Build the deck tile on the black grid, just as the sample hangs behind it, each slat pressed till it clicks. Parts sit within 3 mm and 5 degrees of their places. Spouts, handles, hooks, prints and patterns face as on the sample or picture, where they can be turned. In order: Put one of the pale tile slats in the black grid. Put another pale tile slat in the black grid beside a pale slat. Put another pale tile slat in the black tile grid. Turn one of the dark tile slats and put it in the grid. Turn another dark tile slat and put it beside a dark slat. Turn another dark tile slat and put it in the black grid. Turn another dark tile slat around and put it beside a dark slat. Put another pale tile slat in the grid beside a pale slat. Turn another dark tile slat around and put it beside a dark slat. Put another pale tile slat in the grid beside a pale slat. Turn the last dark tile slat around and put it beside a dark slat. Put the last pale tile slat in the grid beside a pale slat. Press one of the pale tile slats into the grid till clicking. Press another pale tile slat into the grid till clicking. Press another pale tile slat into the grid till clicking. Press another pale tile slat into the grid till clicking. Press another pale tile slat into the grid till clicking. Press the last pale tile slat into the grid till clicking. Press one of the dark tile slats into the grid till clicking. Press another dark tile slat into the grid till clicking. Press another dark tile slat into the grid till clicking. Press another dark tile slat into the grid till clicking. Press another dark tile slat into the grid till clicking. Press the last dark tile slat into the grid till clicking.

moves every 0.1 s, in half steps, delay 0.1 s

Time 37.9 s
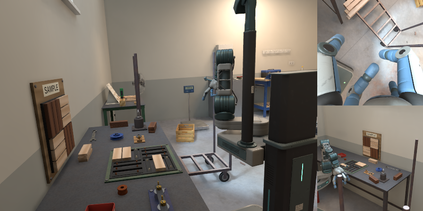C511 R608568643493592539599501515156t500412658i541500658m500587657r513500636e595496549

B500500447
R499500498 B500500451
B500500455
B500500461
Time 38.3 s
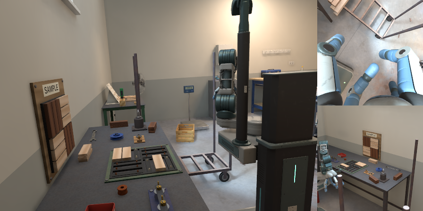C511 R630568646500592540600501498156t500412658i541500658m500587657r513500636e602496555

B500500467
B500500472
R498500501 B500500478
B500500484
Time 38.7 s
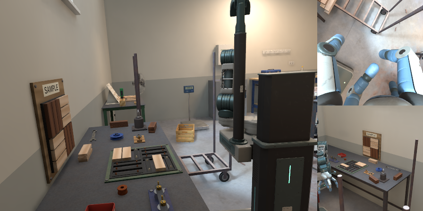C511 R644568646504592540599501488156t500412658i541500658m500587657r513500636e606496558

R497498500 B500500490
B500500495
B501500502
B504500509
